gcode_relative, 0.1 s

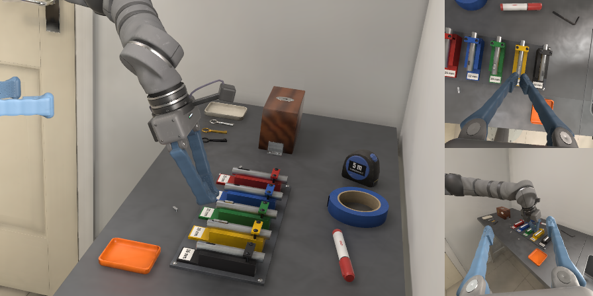R 441 -170 264, 68 73 -7, 73 -67 16, 124. L 693 -50 88, 42 0 -91, -1 -100 -1, 4. Camera 886 -983 620, -17 89 -42, 97 22 8

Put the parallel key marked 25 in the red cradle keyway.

T2 G91 G1 X0.0 Y0.0 Z0.0 A0.0 B0.0 C0.0 S7.0
